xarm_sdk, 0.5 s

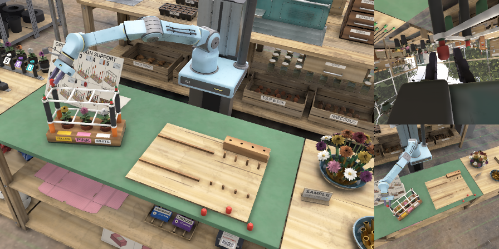R 728 -478 259, 70 -29 -65, 39 92 1, 30. Base. Camera 1703 525 1064, -73 -27 -63, -39 92 5
arm.set_servo_cartesian([728.3, -478.3, 259.1, 179.4, 49.2, 156.9])
arm.set_gripper_position(352)
base.move(0.0, 0.0, 0.0)

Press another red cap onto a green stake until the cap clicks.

arm.set_servo_cartesian([713.0, -429.1, 303.4, 179.3, 49.7, 157.8])
arm.set_gripper_position(435)
base.move(0.0, -0.2, 0.0)
